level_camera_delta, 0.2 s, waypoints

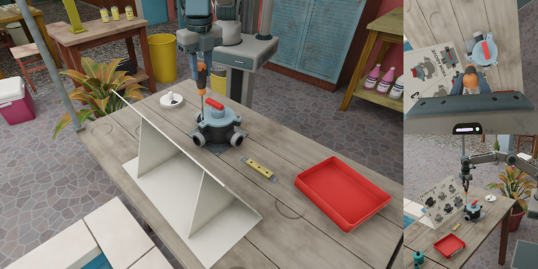R -11 307 632, 1 100 0, 87 -1 48, 30. Camera 581, -2 65 76, 100 3 0

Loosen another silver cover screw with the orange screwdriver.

R500508500500503500490
